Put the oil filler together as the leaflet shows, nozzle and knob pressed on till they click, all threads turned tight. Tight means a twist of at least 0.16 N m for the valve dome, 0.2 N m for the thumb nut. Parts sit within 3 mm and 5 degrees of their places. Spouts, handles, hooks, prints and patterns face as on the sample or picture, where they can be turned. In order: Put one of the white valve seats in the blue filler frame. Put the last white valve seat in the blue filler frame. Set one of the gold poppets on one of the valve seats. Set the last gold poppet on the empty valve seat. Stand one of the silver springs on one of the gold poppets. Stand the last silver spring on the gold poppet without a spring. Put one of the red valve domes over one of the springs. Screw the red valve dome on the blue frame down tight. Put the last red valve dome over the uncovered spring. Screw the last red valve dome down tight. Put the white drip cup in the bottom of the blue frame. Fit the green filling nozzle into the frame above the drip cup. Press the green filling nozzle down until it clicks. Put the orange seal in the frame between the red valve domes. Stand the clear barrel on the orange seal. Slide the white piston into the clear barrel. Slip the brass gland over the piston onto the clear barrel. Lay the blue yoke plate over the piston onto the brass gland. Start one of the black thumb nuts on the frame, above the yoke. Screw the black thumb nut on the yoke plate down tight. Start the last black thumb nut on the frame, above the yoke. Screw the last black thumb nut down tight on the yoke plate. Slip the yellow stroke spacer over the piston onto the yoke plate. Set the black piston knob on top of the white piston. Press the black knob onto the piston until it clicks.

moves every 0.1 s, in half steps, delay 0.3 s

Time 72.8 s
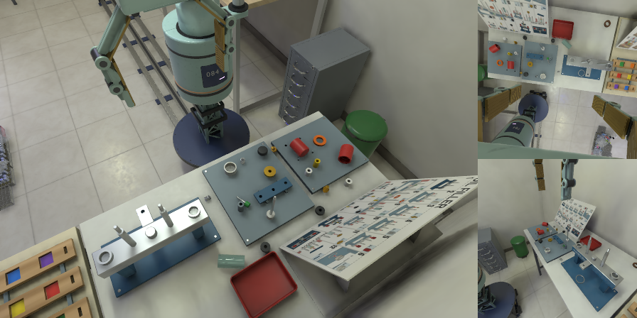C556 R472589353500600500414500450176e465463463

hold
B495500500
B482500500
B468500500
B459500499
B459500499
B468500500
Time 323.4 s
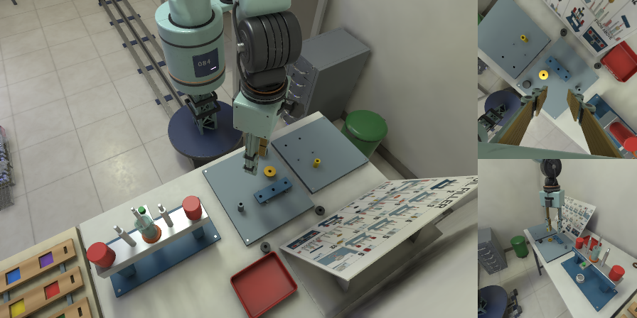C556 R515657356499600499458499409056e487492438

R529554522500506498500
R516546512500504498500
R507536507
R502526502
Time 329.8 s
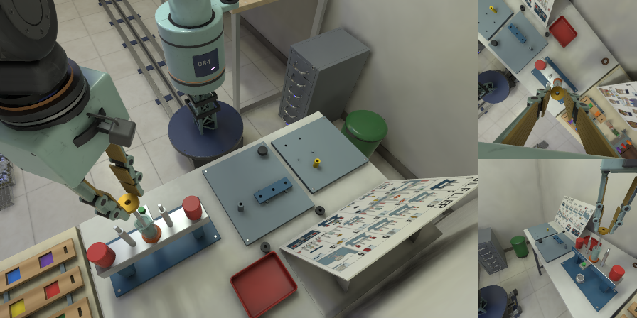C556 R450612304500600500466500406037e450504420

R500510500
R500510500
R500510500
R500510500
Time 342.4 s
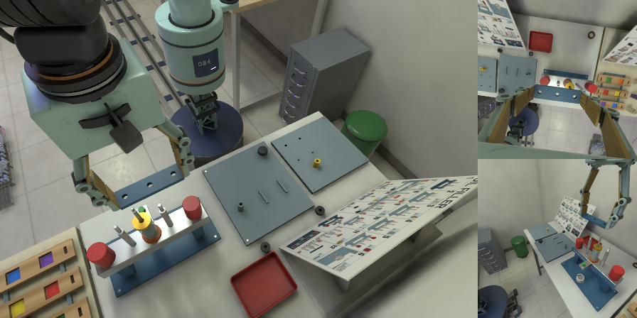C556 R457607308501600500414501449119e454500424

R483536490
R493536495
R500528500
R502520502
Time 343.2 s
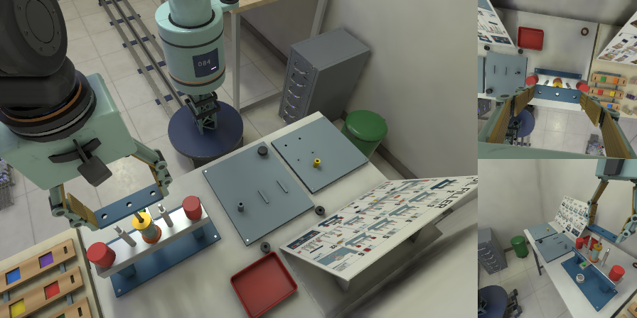C556 R450616304500600500414500449119e451505419

R500502500
R500504500
R500508500
R500510500
R500510500
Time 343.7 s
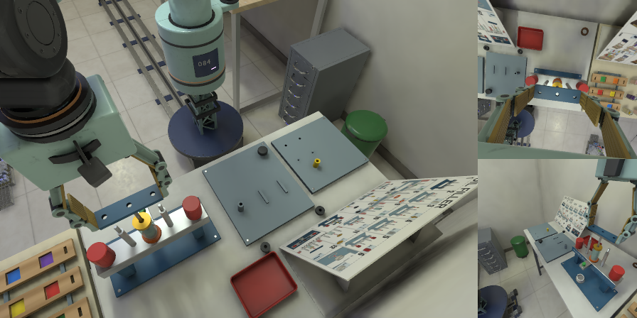C556 R449616304500600500414500450119e451505419

R500510500
R500510500
R500512500
R500510500
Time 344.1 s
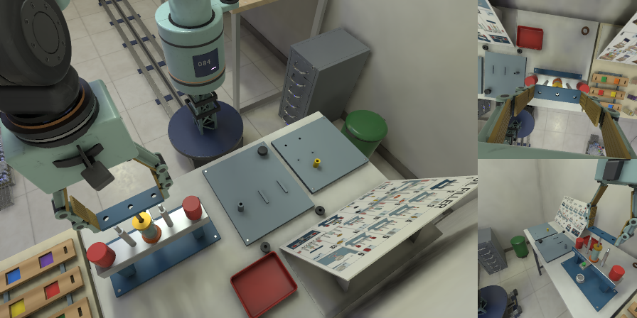C556 R449618304500600500414500449119e451505419

R500510500
R500510500
R500510500
R502510500
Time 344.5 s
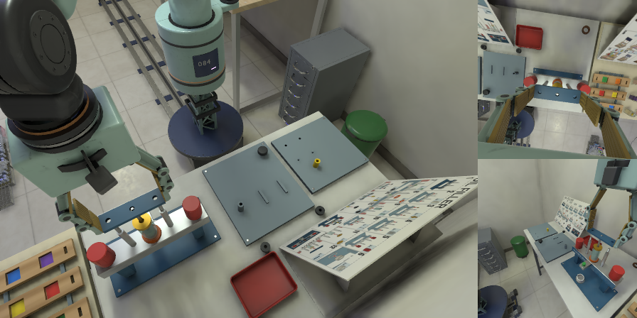C556 R449621304500600500414500449119e451506418

R502512500
R500512500
R500510500
R500510500
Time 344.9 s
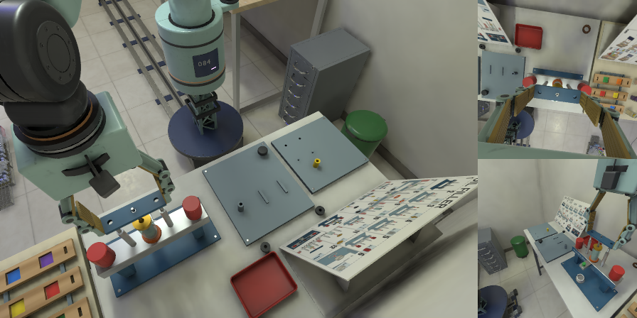C556 R450623304500600500414500450119e451507417

R500510500
R500510500
R500508500
R500510500
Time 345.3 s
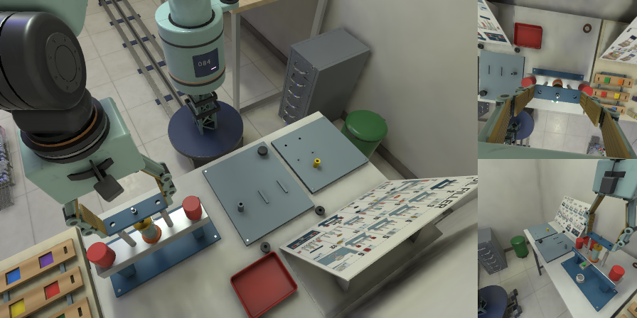C556 R450626304500600500414500449119e451507417

R500510500
R500510500
R500510500
R500512500
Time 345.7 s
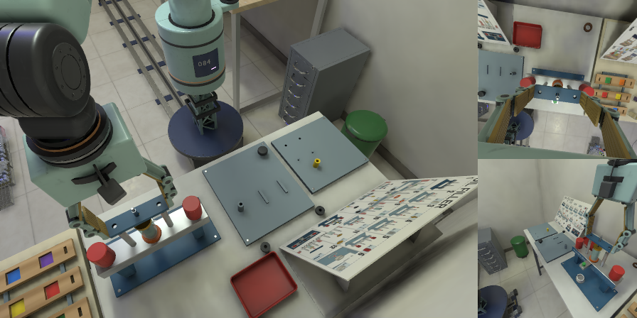C556 R450628304500600500414500449119e451508416

R500512500
R500510500
R500510500
R500510500
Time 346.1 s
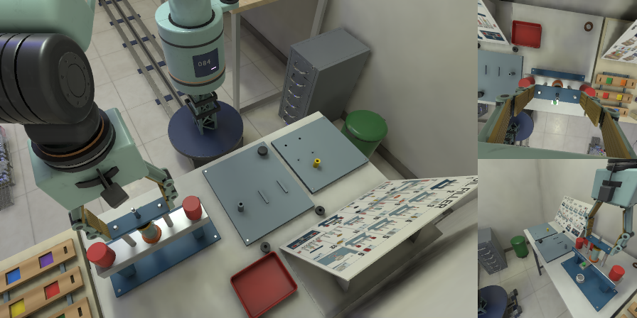C556 R450631304500600500414500449119e451509416

R500510500
hold
hold
R500502500500500500511
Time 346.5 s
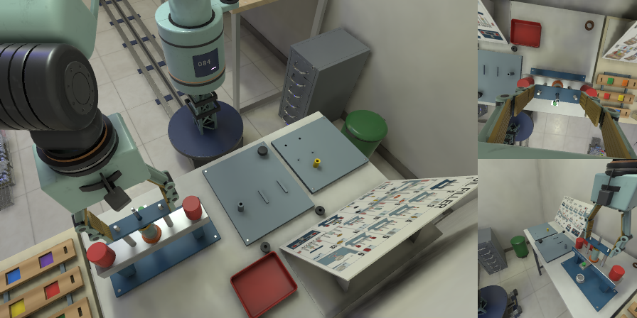C556 R450633304500600500414500449119e451509415

hold
hold
hold
hold
hold
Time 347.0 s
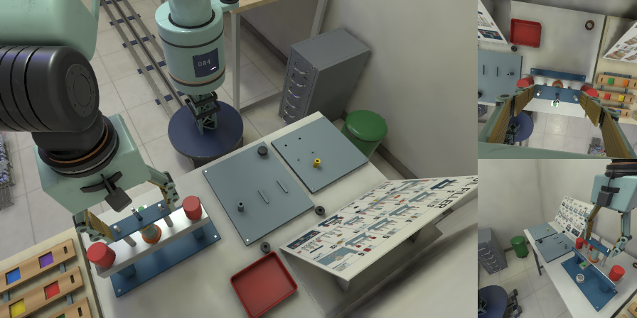C556 R450633304500600500414500449120e451509415

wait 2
R500494500
R500486500
R500474500
R502464500
R508450501
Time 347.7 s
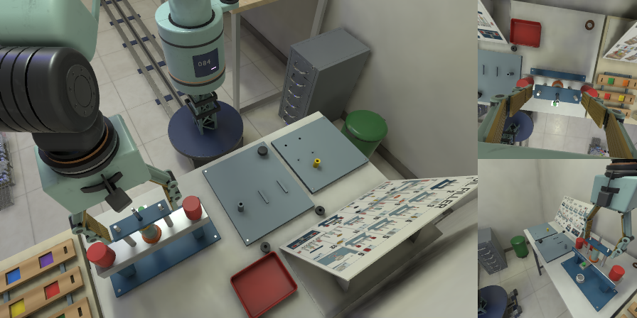C556 R450633304500600500414500449130e451509415

R516442504
R529444508
R543456512
R563472515
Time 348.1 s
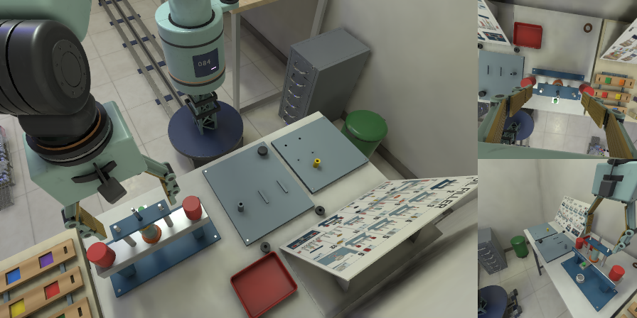C556 R451624304500600500414500450130e452506418

R580484519
R592500523
R597512526
R597522526
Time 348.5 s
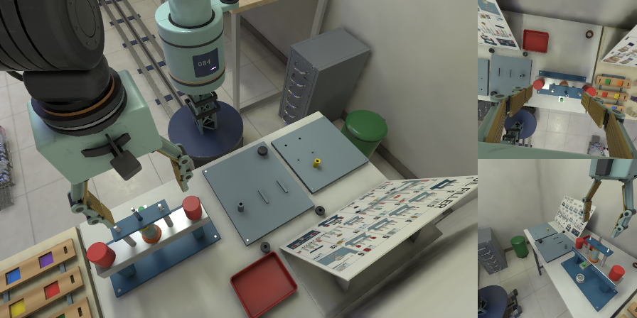C556 R462615307500600500414500450130e458502422

R598526524
R594532523
R593536525
R592540523
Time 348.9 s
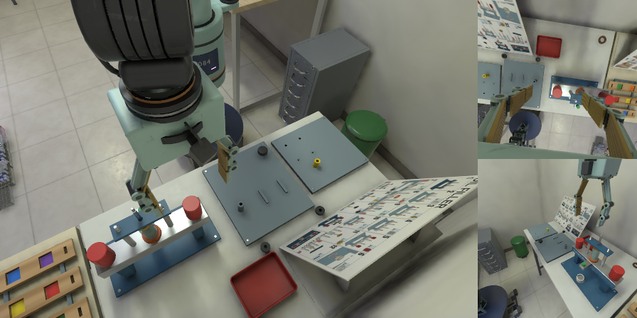C556 R481617312499600500414499450130e467500425

R592542523
R590546523
R587548524
R586552522
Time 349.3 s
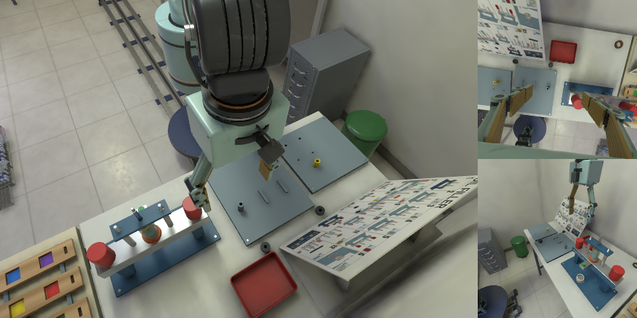C556 R504627318499600500414499450130e481502426

R586552520
R586554522
R584558522
R580560519
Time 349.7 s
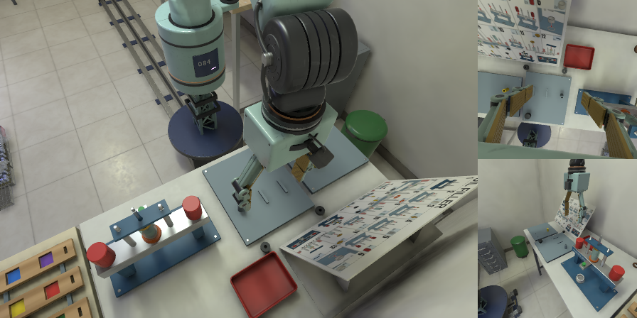C556 R524638323499600500414499450130e492506425

R578562521
R576568521
R570570518
R563570515
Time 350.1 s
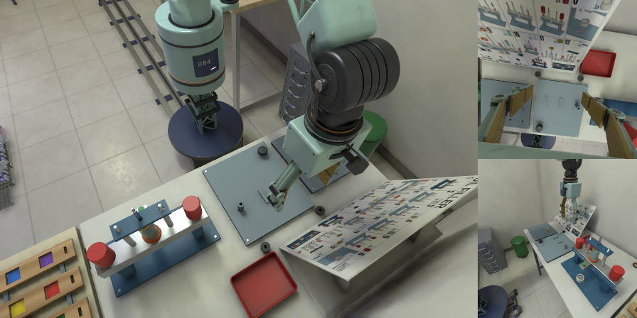C556 R542651327499600500414499450130e503513423

R549566513
R535562509
R522558505
R510548503
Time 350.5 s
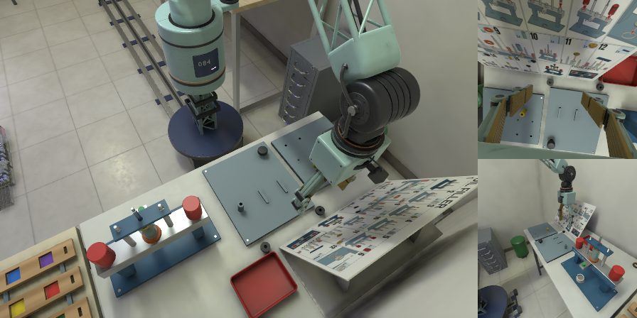C556 R557666331499600501414499450130e513522421

R504536503
R502524500
R502516498
R500506500
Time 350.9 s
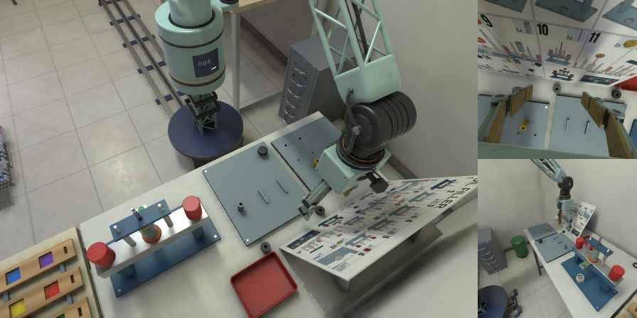C556 R561678332499600500414499449130e516527418

hold
hold
hold
hold
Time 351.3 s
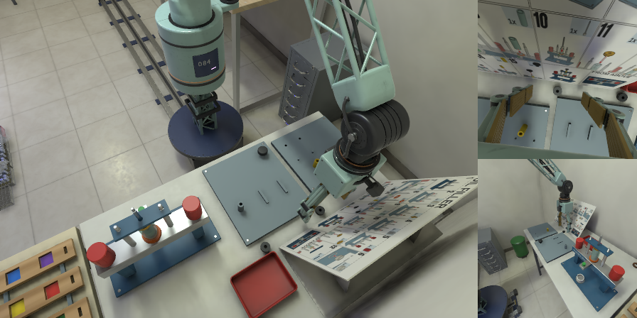C556 R561681332500600500414500449130e516528417

R500508500500500500460
R500516500500500500460
R500526500500500500460
R500530500
R500526500500500500460
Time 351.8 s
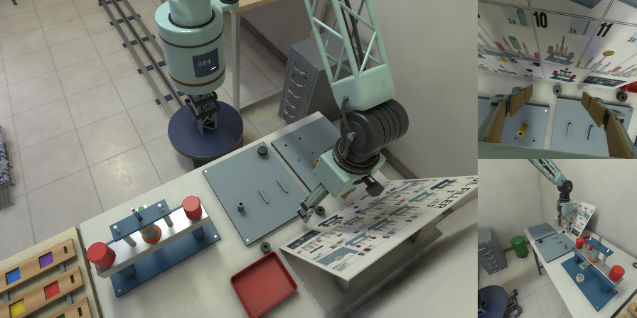C556 R561682332500600500414500449130e516529417

R500516500500500500460
R500506500498500498460
R500502500498500498460
R500500500500500500464
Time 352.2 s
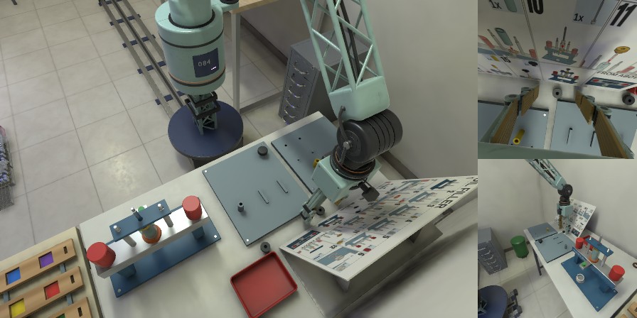C556 R561687332500600501414500449090e517532415

R500500500
hold
hold
hold
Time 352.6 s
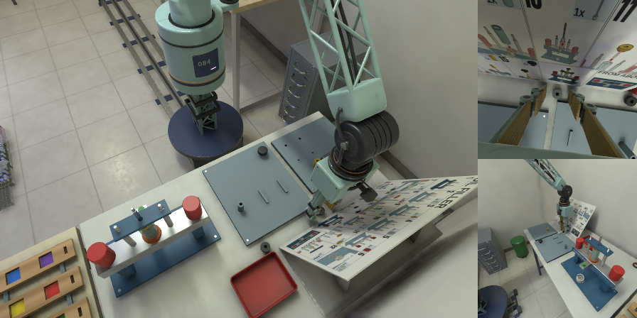C556 R561688332500600500414500449046e517532415

hold
R500500500500500500475
hold
hold
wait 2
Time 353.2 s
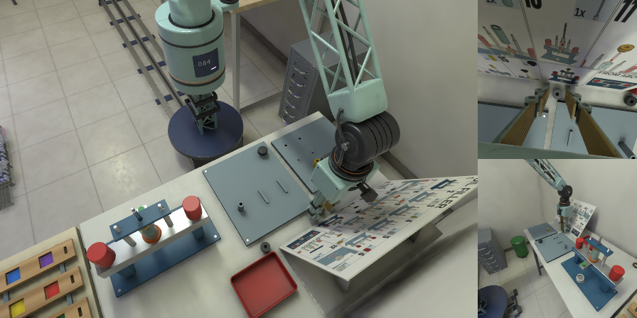C556 R561688332500600500414500449039e517532415

hold
R500496500500500500492
R500490500
R498478500
R498466500
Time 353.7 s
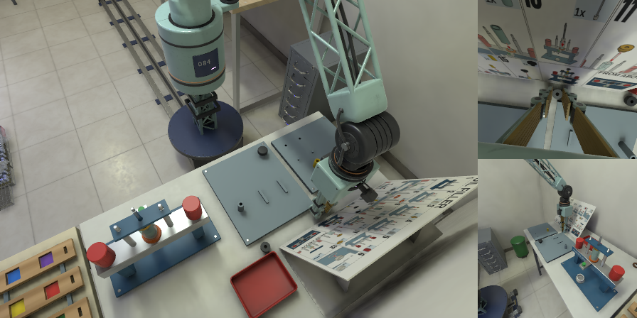C556 R561688332500600500414500449026e517532415

R488450498500498500500
R475436494500496500500
R459426488502492500500
R444426484502490500500
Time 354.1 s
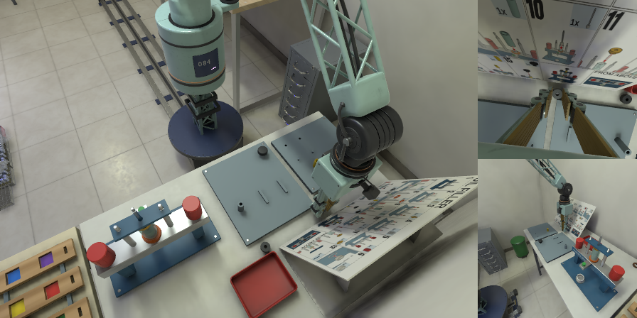C556 R561682332500600500414500449026e515527418

R430426480502490500500
R424428479502490500500
R420432477502488502500
R418436477502486502500
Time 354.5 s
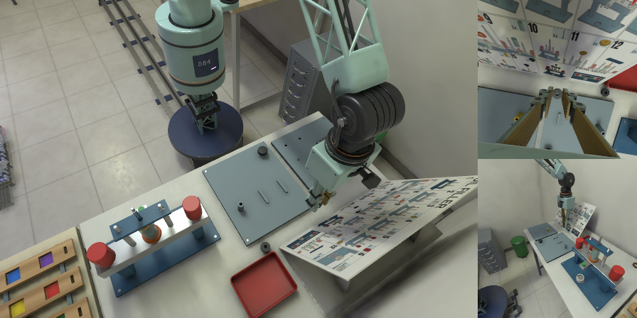C556 R551666329501600499417500444026e506517421

R416438478502484502500
R414442476500484502500
R415446474499484504500
R414446476501484504500
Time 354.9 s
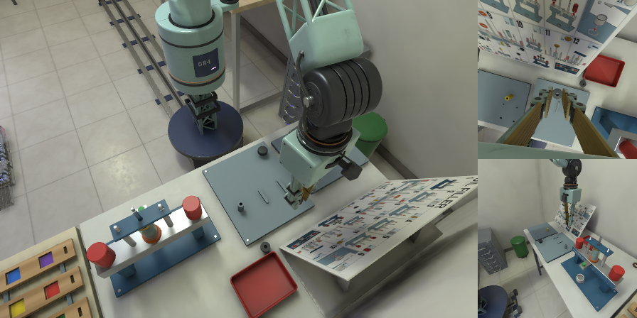C556 R533651324501600500423501436026e494510422

R414446476502484502500
R411448475500482502500
R411452475500482502500
R411452473500484502500
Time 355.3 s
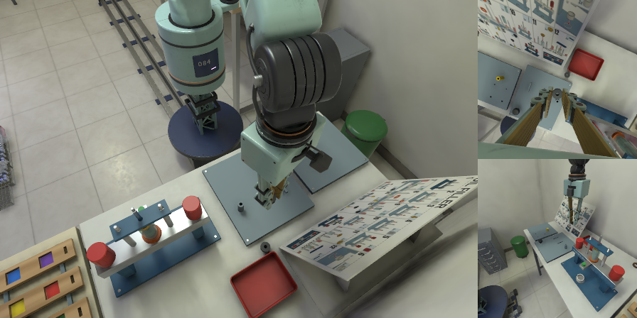C556 R514638319501600500432501427026e483505423

R409454473500484502500
R409456473500484502500
R409458475500484502500
R407460475500484502500
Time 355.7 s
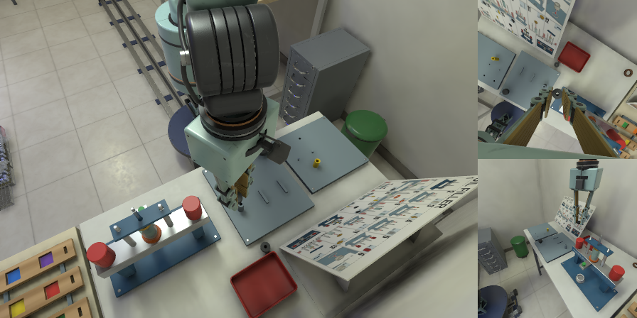C556 R494627314501600500443501418026e472503423

R405464475500486502500
R405468473500488502500
R405472473500488502500
R407478473500488502500
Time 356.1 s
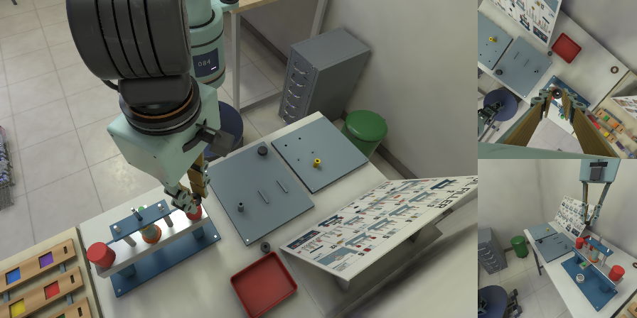C556 R473618308501600500453501412026e461503421

R413486476500492502500
R424500477500494502500
R440514482497494504500
R455528488497496504500
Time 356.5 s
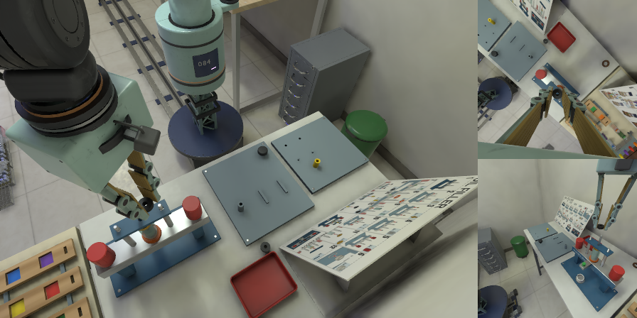C556 R455612303501600501461501408026e453506418

R475536494
R488540496500498502500
R498532498
R500522500
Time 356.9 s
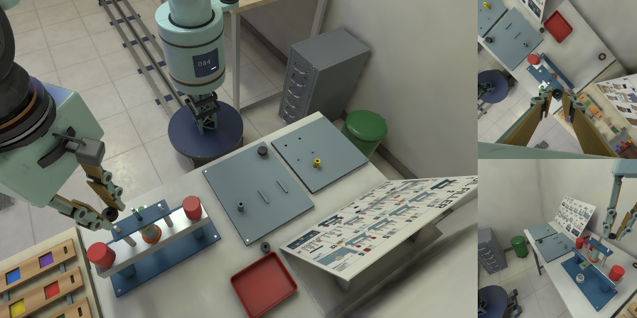C556 R440616299501600500465500406026e445510414

R502510500
hold
R500500500
hold
